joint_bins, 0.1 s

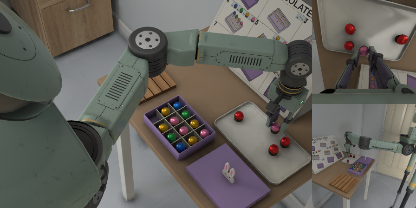R joints -38 95 92 81 84 88 127, 820 -29 53, 0 0 -100, -18 98 0, 25. Torso joints 617. Base. Camera 99 -472 1054, 36 53 -76, 82 -57 0

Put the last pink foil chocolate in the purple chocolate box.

122 132 125 135 124 133 129 50 128 128 128 128
